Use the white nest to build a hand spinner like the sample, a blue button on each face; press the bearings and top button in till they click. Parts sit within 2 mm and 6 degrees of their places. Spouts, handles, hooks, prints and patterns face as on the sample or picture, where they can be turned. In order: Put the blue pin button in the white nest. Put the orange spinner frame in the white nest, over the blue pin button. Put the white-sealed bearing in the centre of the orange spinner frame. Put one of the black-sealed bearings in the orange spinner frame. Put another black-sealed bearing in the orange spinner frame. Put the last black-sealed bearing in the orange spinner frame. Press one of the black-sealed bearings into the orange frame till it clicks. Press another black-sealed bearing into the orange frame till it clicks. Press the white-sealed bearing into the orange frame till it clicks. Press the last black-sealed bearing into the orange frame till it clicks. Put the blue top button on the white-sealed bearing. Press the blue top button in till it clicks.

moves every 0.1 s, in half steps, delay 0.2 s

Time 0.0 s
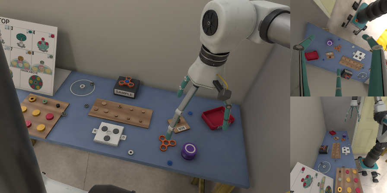C544 R543619351500600500404500528175t500404700i583548700m417548700e582534272

R498498498
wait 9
Rt500506500i495497500m505497500
Rt500512500i490494500m510494500
Rt500512500i490494500m510494500
Rt500511500i491495500m509495500
Rt500511500i490495500m510495500
Rt500511500i490495500m510495500
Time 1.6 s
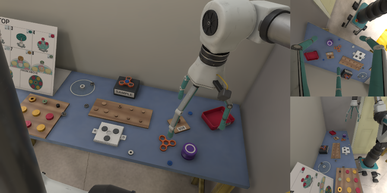C544 R543619351500600500404500528157t500415700i574542700m426542700e582534272

Rt500511500i491495500m509495500
Rt500511500i491494500m509494500
Rt500511500i491494500m509494500
Rt500511500i490494500m510494500
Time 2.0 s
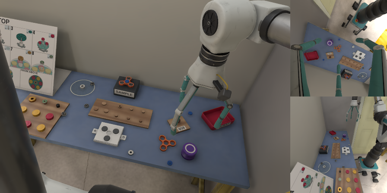C544 R543619351500600500404500528128t500431700i561536700m439536700e582534272

Rt500511500i490494500m510495500
Rt500511500i490494500m510494500
Rt500511500i490494500m510494500
Rt500512497i490494500m510494500
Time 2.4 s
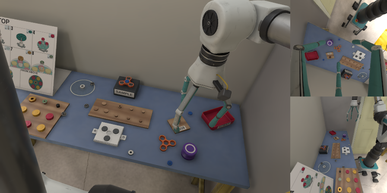C544 R543619351500600500404500528102t500443700i550529700m450529700e582534272

Rt500512486i490494490m510494490
Rt500512477i489494480m510494480
Rt500512473i490494470m510494471
Rt500511482i491495478m509495478
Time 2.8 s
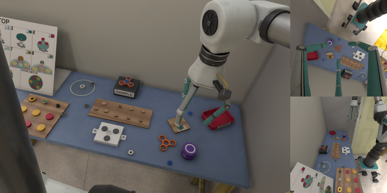C544 R543619351500600500404500528066t500462691i534519694m466520694e582534272

Rt500510491i492495488m509495488
Rt500499499i499500500m501500500
Rt500508496i490495495m510494495
Rt500501500i498499499m502499499
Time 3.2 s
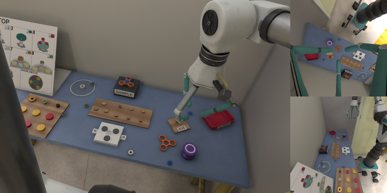C544 R543619351500600500404500528040t500475668i523513668m477513669e582534272

Rt500509496i492495495m509495494
Rt500499502i501501502m499501502
Rm499501501
hold
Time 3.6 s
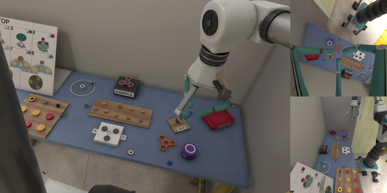C544 R543619351500600500404500528028t500479666i518510666m483510666e582534272

hold
Ri501500500
hold
R496496499
R493496497
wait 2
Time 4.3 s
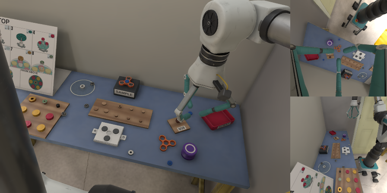C544 R543619351500600500404500528031t500478668i519511668m482511667e582534272

hold
hold
B500504500
B500513500
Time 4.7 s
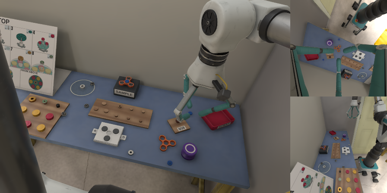C544 R542619351500600500404500528031t500478668i519511668m482511667e582533271

B500526500
B500539500
B500550500
B500557500
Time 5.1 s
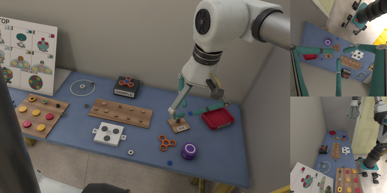C544 R537619352499600500404499528031t500478668i519511668m482511667e576533273

B500561499
B500562499
B500560500
R506498497 B500555500
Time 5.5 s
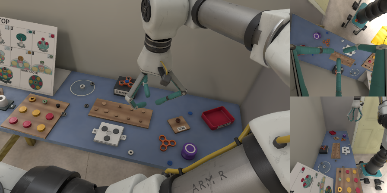C544 R506619361500600500404500528031t500478668i519511668m482511667e545532283

B500548500
B500539500
B500528500
B500515500
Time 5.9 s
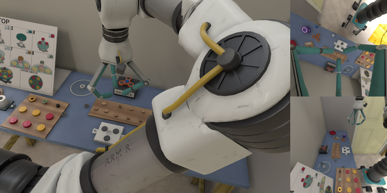C544 R487619367500600500404500528031t500478668i519511668m482511667e529533287

hold
hold
hold
hold
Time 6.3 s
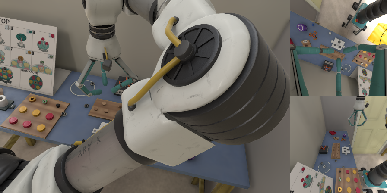C544 R483619368500600500404500528031t500478668i519511668m482511667e523534288

hold
hold
hold
hold
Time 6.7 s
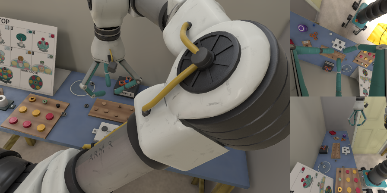C544 R483619368500600500404500528031t500478668i519511668m482511667e522534289

hold
hold
hold
R504498497
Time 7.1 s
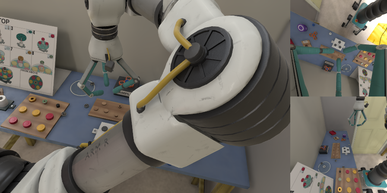C544 R482619368500600500404500528031t500478668i519511668m482511667e522533289

R515500493501498496500
R530502488503494493500e509508474
R547506481504492491500e511510461
R564508474504488489500e515514448
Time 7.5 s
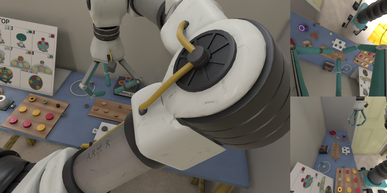C544 R484619368501600500404501528031t500478668i519511668m482511667e522534288

R577512467504486487500e517518440
R588516461503482485500e519524431
R595522453503480483500e521530427
R602528446503476483500e523538418
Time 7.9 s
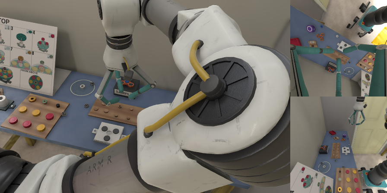C544 R496621364507600503402506521031t500478668i519511668m482511667e524535281

R603534440501472482500e524546414
R599542434499468482500e526556412
R593550433497464482500e527564416
R585560435497460482500e527572417
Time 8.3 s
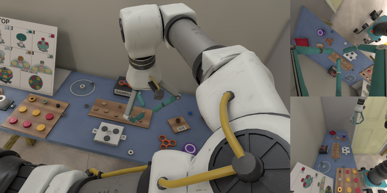C544 R515626355515599507401515506031t500478668i519511668m482511667e527541267

R576568439495454483500e528580423
R564574443493450483500e528586434
R552578451491448483500e530592443
R538582462491444483500e530596454
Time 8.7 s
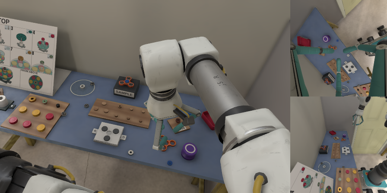C544 R530637344522597510404523482031t500478668i519511668m482511667e532553253

R526582475491440483500e530598466
R514580487490438481500e530596476
R504576497490438481500e530592486
R493570507490438481500e528586495
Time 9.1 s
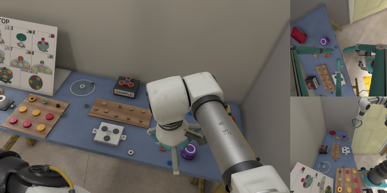C544 R538653338528595514421531447031t500478668i519511668m482511667e538573243

R489564516490438481500e527578501
R484556521492440481500e522570508
R481546526492442481500e520560510
R479538526494446481500e516554511
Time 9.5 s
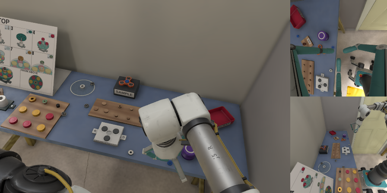C544 R538663340531593519445534423031t500478668i519511668m482511667e542584243

R477530527495452483500e515544513
R479524526497458482500e511534516
R480518524497464484500e510526510
R483514519498470488500e504520511
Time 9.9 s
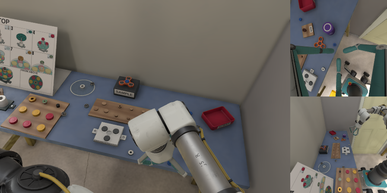C544 R535670345534590526475535410031t500478668i519511668m482511667e546594246

R487508515498478490500e504514501
R490504510499486494500
hold
hold
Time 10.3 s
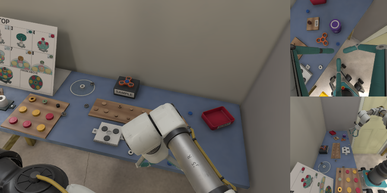C544 R533673349536588530493535406031t500478668i519511668m482511667e548599249

hold
R500510502
R505526507498500502500
R513546514
R519560517497500505500
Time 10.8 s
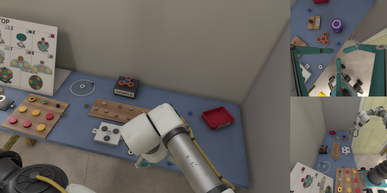C544 R533674350536588531496535406031t500478668i519511668m482511667e548600250

R520564519497500505500
R517560515497500505500
R512544512
R507528507498500502500
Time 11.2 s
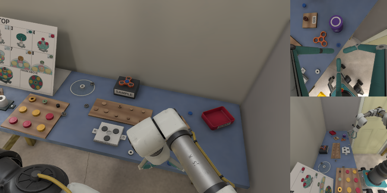C544 R535683352534589529495533406031t500478668i519511668m482511667e549601253

R503512504
hold
hold
hold
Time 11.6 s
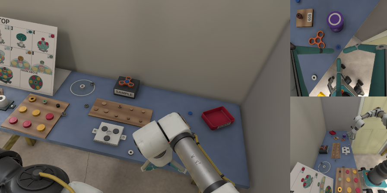C544 R537689354532590528494532405031t500478668i519511668m482511667e550602255

hold
hold
hold
R496496501
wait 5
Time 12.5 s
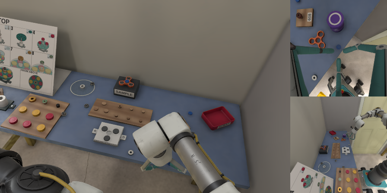C544 R537689354532590528494531405031t500478668i519511668m482511667e551602256

hold
R507514507490500512500
R519528513478500525500
R526536519472500534500
R524534518468500537500
R515526513469500539500
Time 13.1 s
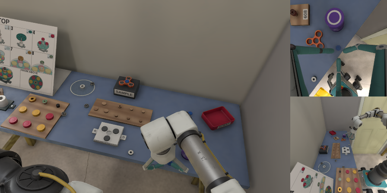C544 R539693355524595521492524403031t500478668i519511668m482511667e551603258

R505520507470500536500
R501514504478500525500
R498508500
hold
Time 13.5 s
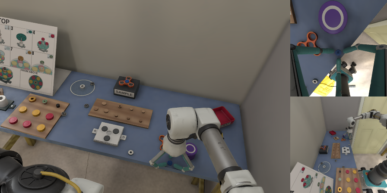C544 R540698356502600502489502401031t500478668i519511668m482511667e554609268

R497500496
hold
hold
Rt500505500i496497500m504497500
hold
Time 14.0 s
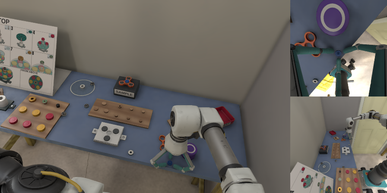C544 R540699356500600500489500401031t500478668i519511668m482511667e554610269

Rt500505500i496498500
Rt500505500i495498500m504498500
Rt500505500i495498500m504498500
Rt500505500i496497500m504498500
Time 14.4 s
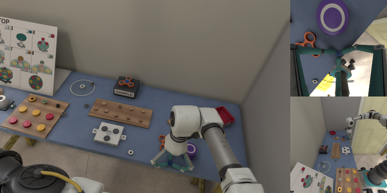C544 R540699356500600500489500401019t500484667i514508668m486508667e554610269

Rt500505500i500499500m500500501
Rt500503498i495497497m505497497
hold
Rt500504497i493496497m506496497
Rm507496497
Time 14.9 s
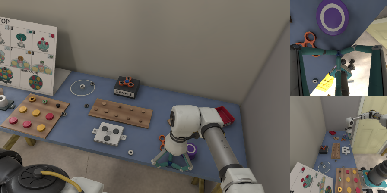C544 R540699356500600500489500401014t500488668i512507668m488507668e554610269

hold
Rt500506498i492495496m508495496
hold
R496498501t500507497i491494495m510494495
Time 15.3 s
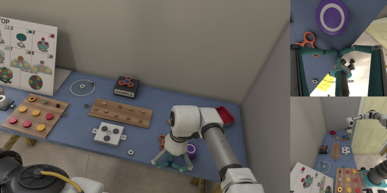C544 R540699356500600500489500401013t500488666i511507668m488507668e554609269

R496494501504500499500t500508496i490494494m510494494
R490486502509500496500i489493494m511493494
R479474506518500488500t500509495i488493493m512493493
R462462513527500483500
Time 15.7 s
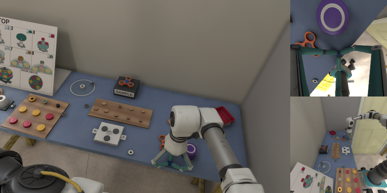C544 R540698356501600502489502401013t500488667i511507668m488507668e554609268

R438458526535500479500t500510495i487492492m513492492
R417458536537500479500t500511494i486491491m514492491
R400464543537498479500
R393470547535498481500t500512493i485490490m515491490
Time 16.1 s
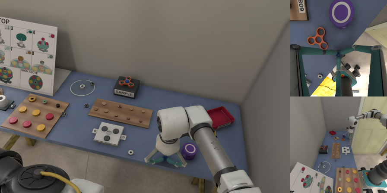C544 R534693360510598517489518402013t500488667i511507668m488507668e553607265

R389476550531500482500i484490490m516490490
R389480550526500487500t500513492i484490489m517490489
R390482551515500493500t500514492i483489489m517489489e506548619
R392486551500500500500e500544640
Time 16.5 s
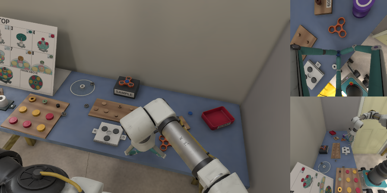C544 R517688369521591535493537408013t500488667i511507668m488507668e554610271

R392490551485500509500
R392496551472500515500
R393504549467500519500
R401510547463500521500
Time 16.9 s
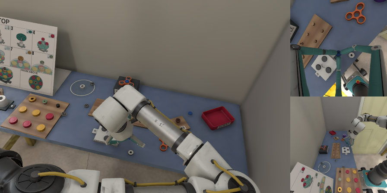C544 R497686379519593533492535407013t500488667i511507668m488507667e553620302

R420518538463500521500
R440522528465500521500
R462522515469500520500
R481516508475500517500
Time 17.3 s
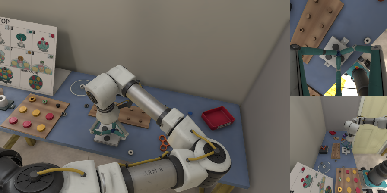C544 R483689385509599514489515402013t500488667i511507668m488507667e548625320

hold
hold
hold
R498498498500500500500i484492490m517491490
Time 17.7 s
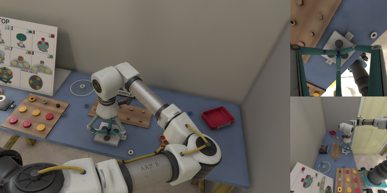C544 R479692385500600501489501401013t500488667i512506668m487507668e545628326

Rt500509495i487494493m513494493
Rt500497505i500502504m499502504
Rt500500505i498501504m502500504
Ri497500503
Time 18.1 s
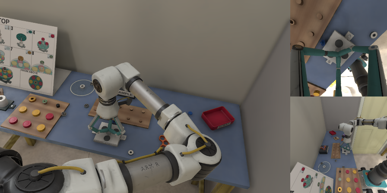C544 R479692385500600501489500401000t500495663i505501664m495502664e545629326

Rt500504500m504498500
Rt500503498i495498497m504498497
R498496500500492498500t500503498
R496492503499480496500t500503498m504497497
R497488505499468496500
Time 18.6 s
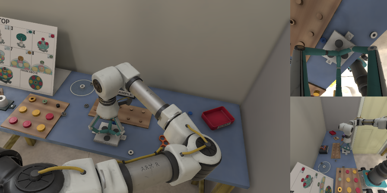C544 R479692385500600501489500401000t500495668i505503668m495503668e545629326

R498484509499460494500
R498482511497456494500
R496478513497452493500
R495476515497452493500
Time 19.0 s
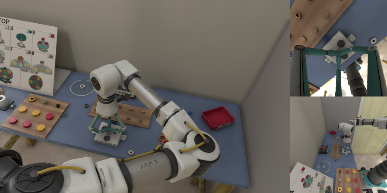C544 R479691386502600500507500400000t500495668i505503668m494503668e544628328

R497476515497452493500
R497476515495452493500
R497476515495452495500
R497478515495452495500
